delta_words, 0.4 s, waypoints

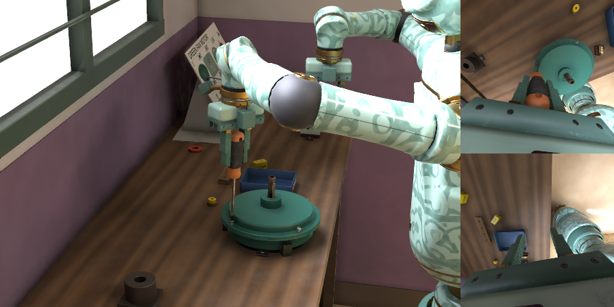R 251 610 1857, 0 100 0, 100 0 -4, 52. L 15 598 1473, -3 100 -2, 81 3 58, 32. Base. Camera 801, 0 37 93, 100 -1 0

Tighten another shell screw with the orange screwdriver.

R right 0 L right 2 down 3 near 2 tipnear 1 cw 57 tipright 1 close 10 B500500500
